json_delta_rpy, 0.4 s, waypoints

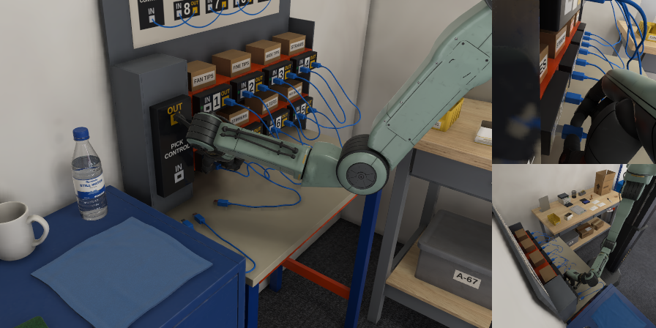R 665 115 95, 45 -5 -89, -1 -100 6, 4, tips 23 37 129, 25 66 132, 8 54 76, -14 52 67. Base. Camera -176 830 714, 63 -61 -48, -69 -72 2

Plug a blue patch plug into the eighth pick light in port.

{"arm": {"position": {"x": 7.0, "y": 1.6, "z": 1.0}, "rotation": {"roll": 0.6, "pitch": -1.7, "yaw": 0.2}, "grip": 0.00, "thumb": {"thumb_x": 1.8, "thumb_y": 19.6, "thumb_z": -10.2}, "index": {"index_x": 4.1, "index_y": -19.5, "index_z": -13.2}, "middle": {"middle_x": 0.0, "middle_y": -0.8, "middle_z": 0.6}, "ring": {"ring_x": 0.0, "ring_y": 0.1, "ring_z": 0.0}}, "base": {"forward": 0.1, "left": 0.0, "turn_left": 0.0}}
